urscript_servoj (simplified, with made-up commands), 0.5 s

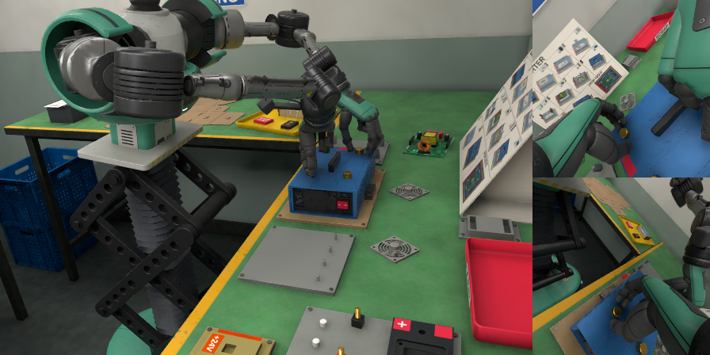R joints 100 40 -105 102 122 -55 -62, 414 -26 90, 1 -1 -100, -35 94 -1, 29, tips 15 24 124, 24 69 125, 6 67 125, -10 41 60, -22 40 56. L joints 89 52 -93 119 48 -64 62, 496 109 87, 0 2 -100, -97 25 1, 27, tips 15 -26 124, 24 -69 125, 6 -68 126, -10 -40 60, -22 -40 55. Torso joints 241. Base. Camera 670 -931 492, -34 85 -41, 94 34 -8
right: servoj([1.7496, 0.6936, -1.8346, 1.7883, 2.1239, -0.9613, -1.0797])
right: rq_move(179)
right: set_thumb([0.015, 0.024, 0.124])
right: set_index([0.024, 0.069, 0.125])
right: set_middle([0.006, 0.067, 0.125])
right: set_ring([-0.010, 0.041, 0.060])
right: set_little([-0.022, 0.040, 0.056])
left: servoj([1.5447, 0.9126, -1.6317, 2.0738, 0.8297, -1.1195, 1.0844])
left: rq_move(183)
left: set_thumb([0.015, -0.026, 0.124])
left: set_index([0.024, -0.069, 0.125])
left: set_middle([0.006, -0.068, 0.126])
left: set_ring([-0.010, -0.040, 0.060])
left: set_little([-0.022, -0.040, 0.055])
set_torso([0.241])
set_base([0.000, 0.000, 0.0000])

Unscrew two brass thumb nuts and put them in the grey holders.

right: servoj([2.0569, 0.7535, -2.1754, 2.1208, 1.4384, -0.5129, 0.2673])
right: rq_move(181)
right: set_thumb([0.015, 0.025, 0.124])
right: set_index([0.024, 0.068, 0.125])
right: set_ring([-0.010, 0.041, 0.066])
right: set_little([-0.021, 0.040, 0.058])
left: servoj([1.6883, 0.9584, -1.7693, 1.8732, 1.5941, -0.7418, -0.1699])
left: rq_move(184)
left: set_thumb([0.015, -0.025, 0.124])
left: set_index([0.024, -0.068, 0.126])
left: set_middle([0.006, -0.067, 0.126])
left: set_ring([-0.010, -0.040, 0.066])
left: set_little([-0.021, -0.040, 0.058])
set_base([0.000, 0.000, -0.0002])
